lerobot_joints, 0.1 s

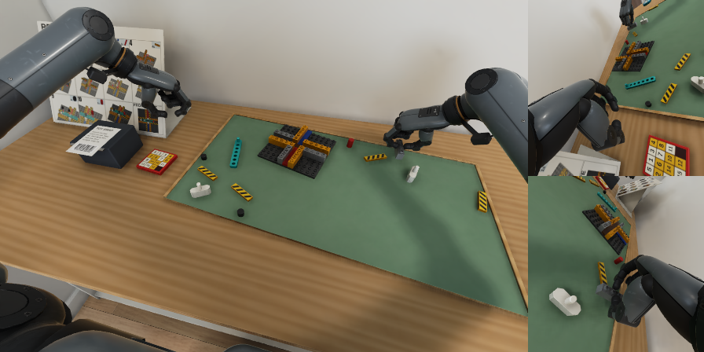R joints 54 49 -30 76 89 -75 -55, 694 -223 48, 19 -1 -98, 23 97 4, 3, tips 17 31 107, 25 57 109, 6 44 65, -13 41 59. L joints 36 82 -18 95 108 -75 -33, 577 378 124, 1 0 -100, -62 79 0, 7, tips 17 -30 107, 25 -63 109, 6 -44 75, -13 -40 67. Torso joints 503. Base. Camera 128 19 457, 66 16 -73, 24 -97 0
{"right_j1.pos": 54.0, "right_j2.pos": 48.8, "right_j3.pos": -30.4, "right_j4.pos": 75.9, "right_j5.pos": 89.2, "right_j6.pos": -75.2, "right_j7.pos": -54.9, "right_grip.pos": 3, "right_thumb_x.pos": 17.0, "right_thumb_y.pos": 31.2, "right_thumb_z.pos": 107.3, "right_index_x.pos": 24.8, "right_index_y.pos": 57.0, "right_index_z.pos": 109.0, "right_middle_x.pos": 5.6, "right_middle_y.pos": 43.8, "right_middle_z.pos": 65.3, "right_ring_x.pos": -13.4, "right_ring_y.pos": 41.4, "right_ring_z.pos": 58.6, "left_j1.pos": 36.0, "left_j2.pos": 82.3, "left_j3.pos": -17.8, "left_j4.pos": 95.3, "left_j5.pos": 107.9, "left_j6.pos": -75.0, "left_j7.pos": -33.0, "left_grip.pos": 8, "left_thumb_x.pos": 17.4, "left_thumb_y.pos": -29.6, "left_thumb_z.pos": 107.3, "left_index_x.pos": 25.4, "left_index_y.pos": -62.6, "left_index_z.pos": 108.6, "left_middle_x.pos": 5.6, "left_middle_y.pos": -44.0, "left_middle_z.pos": 74.6, "left_ring_x.pos": -13.1, "left_ring_y.pos": -39.9, "left_ring_z.pos": 66.6, "t1.pos": 502.7, "forward.pos": 0.0, "left.pos": 0.0, "turn_left.pos": 0.0}

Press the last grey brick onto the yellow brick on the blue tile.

{"right_j1.pos": 55.0, "right_j2.pos": 49.1, "right_j3.pos": -30.0, "right_j4.pos": 76.3, "right_j5.pos": 89.4, "right_j6.pos": -76.3, "right_j7.pos": -54.0, "right_grip.pos": 0, "right_thumb_x.pos": 18.1, "right_thumb_y.pos": 34.2, "right_thumb_z.pos": 105.9, "right_index_x.pos": 23.8, "right_index_y.pos": 53.1, "right_index_z.pos": 106.9, "right_middle_x.pos": 5.6, "right_middle_y.pos": 43.7, "right_middle_z.pos": 66.0, "right_ring_x.pos": -13.2, "right_ring_y.pos": 41.5, "right_ring_z.pos": 58.6, "left_j1.pos": 35.9, "left_j2.pos": 82.4, "left_j3.pos": -17.7, "left_j4.pos": 95.3, "left_j5.pos": 108.0, "left_j6.pos": -74.9, "left_j7.pos": -33.0, "left_grip.pos": 8, "left_thumb_x.pos": 17.5, "left_thumb_y.pos": -29.8, "left_thumb_z.pos": 107.3, "left_index_x.pos": 25.1, "left_index_y.pos": -62.6, "left_index_z.pos": 108.5, "left_middle_x.pos": 5.6, "left_middle_y.pos": -43.4, "left_middle_z.pos": 74.3, "left_ring_x.pos": -13.2, "left_ring_y.pos": -39.9, "left_ring_z.pos": 66.7, "t1.pos": 502.7, "forward.pos": 0.0, "left.pos": 0.0, "turn_left.pos": 0.0}
